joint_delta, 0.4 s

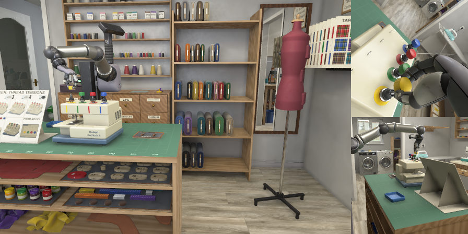R joints 155 56 -121 58 84 -97 -109, 76 -677 290, 1 -1 -100, 98 -21 1, 20, tips 13 22 104, 20 54 105, 5 55 105, -9 36 47. Torso joints 792. Base. Camera 723 -1871 388, -7 98 -21, 100 8 0

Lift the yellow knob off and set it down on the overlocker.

R282263611907591749750485t501511497i499494498m500494498r500500500 B500500500
